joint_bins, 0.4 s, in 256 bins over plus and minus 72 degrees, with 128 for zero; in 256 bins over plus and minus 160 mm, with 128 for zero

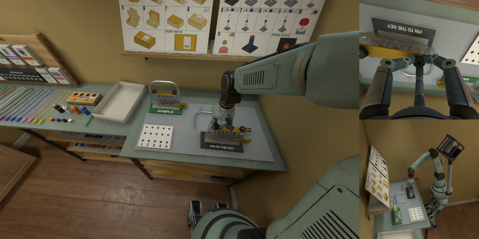R joints -10 7 115 -2 50 -57, 394 69 179, 1 0 -100, 36 93 0, 19, tips 0 -18 146, 16 9 146, -14 9 145. Torso joints 274. Base. Camera 47 218 665, 60 6 -80, 10 -100 0

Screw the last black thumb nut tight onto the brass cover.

128 128 127 128 129 213 8 128 128 128 128 128 128 128 128 128 128 128 128 128
